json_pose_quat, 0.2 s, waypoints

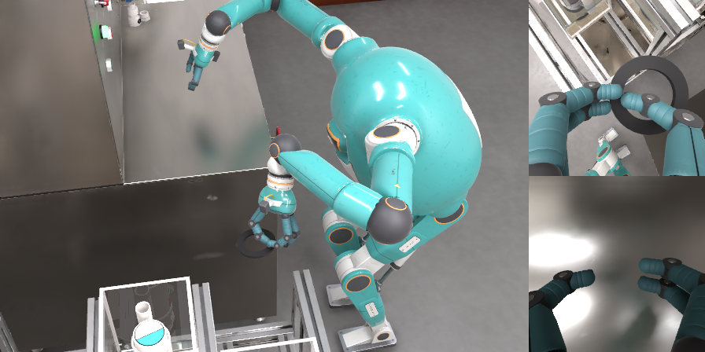R 536 -350 98, 40 -16 -90, -13 -98 12, 46, tips 0 -32 130, 12 31 131, -12 31 131. L 408 380 124, 21 42 -89, 78 -61 -10, 4, tips 0 13 131, 12 -3 129, -12 -13 131. Camera 582 1418 1349, -11 -72 -69, -99 16 -1
{"right": {"position": [0.536, -0.350, 0.098], "rotation": [0.071, 0.974, -0.054, 0.207], "gripper": 0.046, "thumb": [0.000, -0.032, 0.130], "index": [0.012, 0.031, 0.131], "middle": [-0.012, 0.031, 0.131]}, "left": {"position": [0.408, 0.380, 0.124], "rotation": [0.148, -0.878, -0.414, -0.188], "gripper": 0.004, "thumb": [0.000, 0.013, 0.131], "index": [0.012, -0.003, 0.129], "middle": [-0.012, -0.013, 0.131]}}

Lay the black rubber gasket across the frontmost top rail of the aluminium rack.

{"right": {"index": [0.012, 0.031, 0.130]}, "left": {"position": [0.375, 0.423, 0.118], "rotation": [0.156, -0.852, -0.469, -0.170], "gripper": 0.000, "thumb": [0.000, 0.007, 0.127], "index": [0.012, -0.002, 0.128], "middle": [-0.012, -0.005, 0.127]}}
